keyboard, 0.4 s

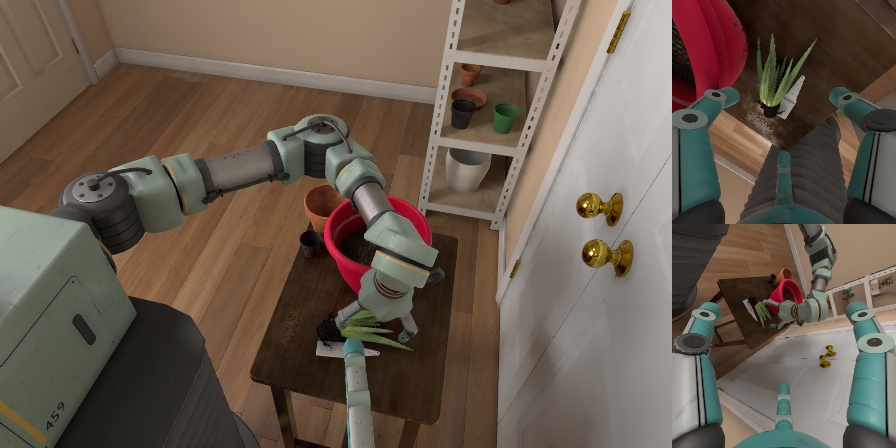R 16 451 161, -3 52 86, 85 -43 29, 142, tips 0 -82 147, 71 41 147, -71 41 147. L 70 759 483, -10 97 23, 75 23 -62, 112, tips 0 64 147, 55 -32 147, -56 -32 147. Camera 1564, 0 73 68, 100 0 0

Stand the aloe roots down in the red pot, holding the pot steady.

R> w1 L> f36 w6
